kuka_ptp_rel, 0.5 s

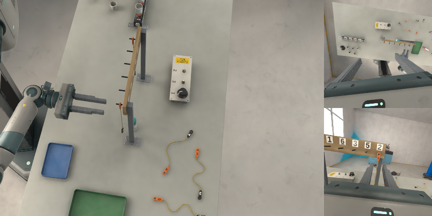R joints -19 44 -51 136 -81 -79 -90, 393 -292 294, 96 -27 1, -27 -96 0, 34. L joints 139 16 -105 83 -44 97 -116, 520 44 764, 0 0 -100, 0 -100 0, 128. Torso joints 930. Base. Camera 464 -933 1652, 10 41 -91, 99 -14 5

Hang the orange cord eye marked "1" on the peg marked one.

R: PTP_REL {A1 -0.06, A2 -0.03, A3 0.00, A4 0.04, A5 -0.08, A6 0.00, A7 -0.04}
L: PTP_REL {A1 0.06, A2 0.07, A3 0.02, A4 0.11, A5 0.02, A6 -0.01, A7 0.05}
